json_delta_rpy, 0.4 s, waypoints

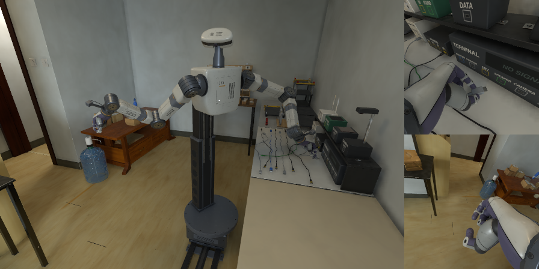R -191 -693 288, 4 -33 -94, -99 -13 0, 11, tips 17 28 106, 17 66 108, 7 43 74, -10 40 66, -21 39 59. L 509 447 73, 49 3 -87, 6 -100 0, 5, tips 16 -32 124, 17 -58 125, 6 -45 62, -10 -43 56, -22 -42 51. Base. Camera 1029 -828 719, -75 54 -39, 59 81 -1

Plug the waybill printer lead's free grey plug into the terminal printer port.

{"right": {"position": {"x": -0.2, "y": 0.2, "z": 0.1}, "rotation": {"roll": 0.0, "pitch": 0.1, "yaw": -0.2}, "thumb": {"thumb_x": 0.1, "thumb_y": -0.4, "thumb_z": 0.1}, "index": {"index_x": 0.3, "index_y": 0.5, "index_z": 0.2}, "middle": {"middle_x": 0.0, "middle_y": 0.1, "middle_z": 0.2}, "ring": {"ring_x": 0.0, "ring_y": 0.1, "ring_z": -0.5}, "little": {"little_x": 0.4, "little_y": 0.0, "little_z": -0.1}}, "left": {"position": {"x": -22.8, "y": 27.6, "z": -1.0}, "rotation": {"roll": -0.1, "pitch": 0.3, "yaw": 16.7}, "grip": 0.00, "thumb": {"thumb_x": 3.9, "thumb_y": -17.0, "thumb_z": -5.0}, "index": {"index_x": 1.4, "index_y": 17.8, "index_z": -6.9}, "middle": {"middle_x": 0.0, "middle_y": 0.0, "middle_z": -0.1}, "ring": {"ring_x": -0.3, "ring_y": 0.6, "ring_z": 0.3}, "little": {"little_x": 0.5, "little_y": 0.4, "little_z": 0.3}}}
